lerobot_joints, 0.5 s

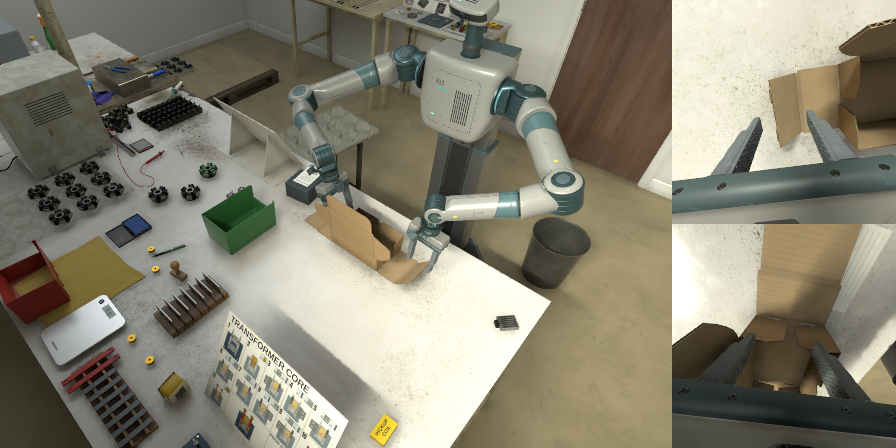R joints 68 43 -83 104 -98 69 -30, 574 -140 870, 0 33 -94, -100 1 0, 91. L joints 88 41 -108 105 85 -68 62, 577 209 877, 0 -7 -100, -3 -100 7, 70. Torso joints 751. Base. Camera 1480 621 2015, -53 -47 -71, -65 76 -1
{"right_j1.pos": 68.2, "right_j2.pos": 42.7, "right_j3.pos": -83.0, "right_j4.pos": 104.4, "right_j5.pos": -97.6, "right_j6.pos": 69.3, "right_j7.pos": -30.0, "right_grip.pos": 71, "left_j1.pos": 88.1, "left_j2.pos": 41.4, "left_j3.pos": -108.1, "left_j4.pos": 104.7, "left_j5.pos": 85.3, "left_j6.pos": -68.3, "left_j7.pos": 62.0, "left_grip.pos": 54, "t1.pos": 750.7, "forward.pos": 0.0, "left.pos": 0.0, "turn_left.pos": 0.0}

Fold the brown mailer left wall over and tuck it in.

{"right_j1.pos": 67.3, "right_j2.pos": 41.3, "right_j3.pos": -83.9, "right_j4.pos": 101.4, "right_j5.pos": -96.2, "right_j6.pos": 70.3, "right_j7.pos": -31.4, "right_grip.pos": 72, "left_j1.pos": 84.5, "left_j2.pos": 38.2, "left_j3.pos": -108.6, "left_j4.pos": 102.6, "left_j5.pos": 82.2, "left_j6.pos": -66.3, "left_j7.pos": 64.2, "left_grip.pos": 54, "t1.pos": 749.5, "forward.pos": -0.1, "left.pos": -0.2, "turn_left.pos": 0.0}
